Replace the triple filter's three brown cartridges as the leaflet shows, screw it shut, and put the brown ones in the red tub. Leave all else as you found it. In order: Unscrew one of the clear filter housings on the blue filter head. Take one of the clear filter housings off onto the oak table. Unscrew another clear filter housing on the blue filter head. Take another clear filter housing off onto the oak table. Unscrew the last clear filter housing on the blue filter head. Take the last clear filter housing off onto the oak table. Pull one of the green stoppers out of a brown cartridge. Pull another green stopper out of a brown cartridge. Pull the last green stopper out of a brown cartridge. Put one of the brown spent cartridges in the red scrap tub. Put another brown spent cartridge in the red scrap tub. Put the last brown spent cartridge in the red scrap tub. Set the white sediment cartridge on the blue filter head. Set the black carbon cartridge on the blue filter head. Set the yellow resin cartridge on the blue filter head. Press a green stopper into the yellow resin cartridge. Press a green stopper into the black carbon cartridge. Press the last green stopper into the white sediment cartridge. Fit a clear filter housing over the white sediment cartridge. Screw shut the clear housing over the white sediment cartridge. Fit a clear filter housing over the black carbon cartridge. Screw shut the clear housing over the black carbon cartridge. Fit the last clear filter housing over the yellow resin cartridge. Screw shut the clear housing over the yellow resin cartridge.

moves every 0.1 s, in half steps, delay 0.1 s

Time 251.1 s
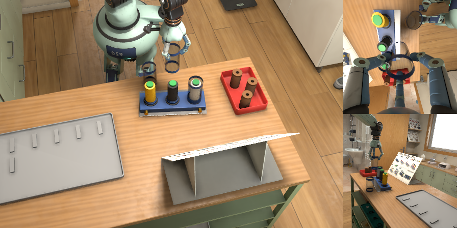C556 R505756492500600501524499597051t500468646i529517647m470517646e457674559

R504506431498412501500
R502510455498440501500
R501506483i469483483
R499502498499494498500
R501500502
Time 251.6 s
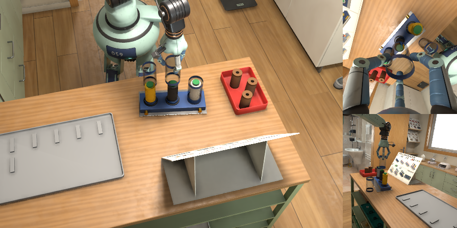C556 R506756480500600500469500595051t500468646i528517647m470517646e460677552

hold
hold
R500514500498500501500
R502540499498498501500
R502560499500496500500
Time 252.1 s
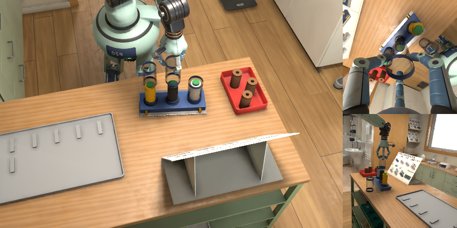C556 R506758480500600500468500595051t500468646i528517647m470517646e461678551

R501570497500496500500
R499574498500496500500
R500574500500496500500
R500566500500496500500
R500552500500496500500
